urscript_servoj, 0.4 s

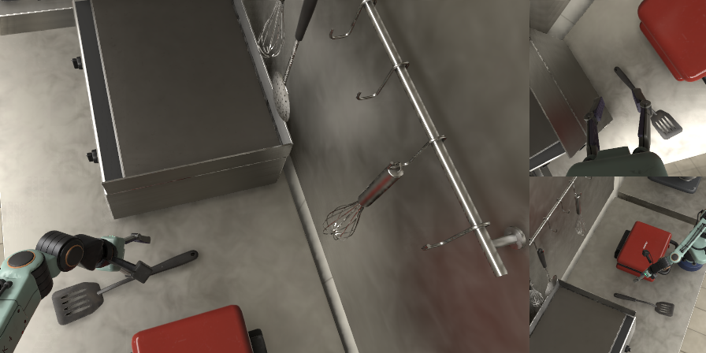R joints -44 23 -18 104 22 41 79, 401 113 240, 36 -26 -90, -88 -41 -23, 45. Camera 302 -80 1027, 41 9 -91, 47 -87 13
servoj([-0.7733, 0.3941, -0.3169, 1.8117, 0.3863, 0.7111, 1.3830])
rq_move(129)

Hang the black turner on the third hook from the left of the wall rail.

servoj([-0.9721, 0.6597, -0.3054, 1.9550, 0.5915, 0.3291, 1.2497])
rq_move(137)
